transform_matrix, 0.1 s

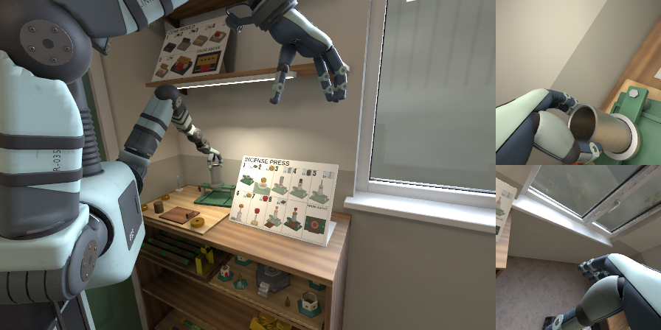R 474 -207 511, 0 0 -100, 100 0 0, 81, tips 13 -10 103, 18 89 104, 3 90 105, -11 90 102. L 380 578 193, -1 0 -100, -80 -60 1, 48, tips 13 -10 104, 20 -71 105, 5 -69 105, -8 -35 49. Base. Camera 297 -560 507, 21 94 -26, 97 -23 -5
right matrix: 0.000 1.000 -0.002 0.474 1.000 0.000 -0.001 -0.207 -0.001 -0.002 -1.000 0.511; gripper: 0.081; thumb: 0.013 -0.010 0.103; index: 0.018 0.089 0.104; middle: 0.003 0.090 0.105; ring: -0.011 0.090 0.102
left matrix: 0.602 -0.799 -0.005 0.380 -0.799 -0.602 -0.004 0.578 0.000 0.006 -1.000 0.193; gripper: 0.048; thumb: 0.013 -0.010 0.104; index: 0.020 -0.071 0.105; middle: 0.005 -0.069 0.105; ring: -0.008 -0.035 0.049
base: 0.000 0.000 0.000

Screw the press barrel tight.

right matrix: 0.000 1.000 -0.001 0.474 1.000 0.000 0.000 -0.207 0.000 -0.001 -1.000 0.511
left matrix: 0.176 -0.984 0.001 0.381 -0.984 -0.176 -0.003 0.579 0.003 0.000 -1.000 0.194; gripper: 0.033; thumb: 0.013 -0.028 0.101; index: 0.019 -0.059 0.104; middle: 0.005 -0.059 0.103; ring: -0.008 -0.034 0.049
